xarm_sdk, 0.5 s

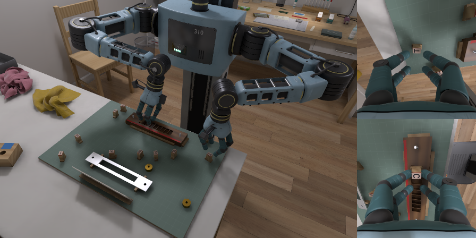R 357 -51 55, 20 -14 -97, -98 -1 -20, 14, tips 19 -15 131, 19 15 131, -19 15 131, -19 -15 131. L 376 231 62, 0 0 -100, -21 -98 0, 24, tips 19 20 131, 19 -20 131, -19 -20 131, -19 20 131. Base. Camera 915 352 659, -67 -32 -66, -46 89 4
right.set_servo_cartesian([356.5, -51.5, 55.1, -168.5, -8.3, -91.1])
right.set_gripper_position(109)
right.move_thumb(18.6, -15.2, 130.6)
right.move_index(18.6, 15.4, 131.0)
right.move_middle(-18.6, 14.9, 130.9)
right.move_ring(-18.6, -14.9, 130.9)
left.set_servo_cartesian([376.3, 231.0, 62.2, -179.8, 0.1, -12.4])
left.set_gripper_position(186)
left.move_thumb(18.6, 20.4, 130.8)
left.move_index(18.6, -20.2, 131.3)
left.move_middle(-18.6, -20.2, 131.3)
left.move_ring(-18.6, 20.2, 131.3)
base.move(0.0, 0.0, 0.0)

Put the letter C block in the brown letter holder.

right.set_servo_cartesian([361.8, -56.7, 51.7, -177.4, -0.5, -90.5])
right.set_gripper_position(133)
right.move_thumb(18.6, -18.8, 131.0)
right.move_index(18.6, 16.9, 130.0)
right.move_middle(-18.6, 20.9, 130.9)
right.move_ring(-18.6, -20.9, 130.9)
left.set_servo_cartesian([376.4, 230.4, 62.3, -179.8, 0.1, -12.4])
left.set_gripper_position(184)
left.move_thumb(18.6, 20.3, 130.5)
left.move_index(18.6, -20.6, 130.9)
left.move_middle(-18.6, -20.6, 130.9)
left.move_ring(-18.6, 20.6, 131.0)
base.move(0.0, -0.1, 0.0)
